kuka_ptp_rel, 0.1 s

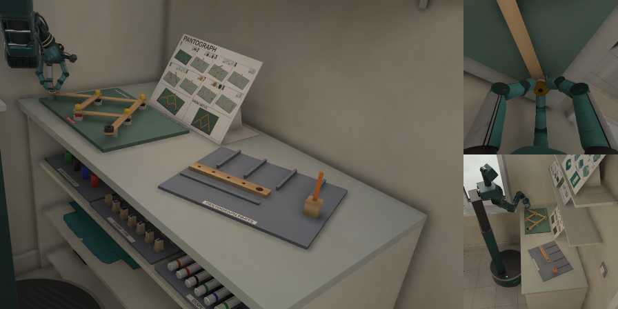R joints -47 33 72 -36 -87 -117, 470 329 842, 0 0 -100, -94 33 0, 20, tips 0 -18 152, 16 9 152, -17 10 152. Torso joints 671. Base. Camera -629 -916 1393, 82 38 -43, 47 -88 12

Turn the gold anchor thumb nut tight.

PTP_REL {A1 -0.01, A2 2.80, A3 -5.32, A4 -0.83, A5 -4.64, A6 9.42}
GRIP(5.3)
SET_thumb({thumb_x 0.0, thumb_y 1.2, thumb_z -0.1})
SET_index({index_x -1.0, index_y -1.0, index_z -1.0})
SET_middle({middle_x 1.1, middle_y -1.0, middle_z -1.0})
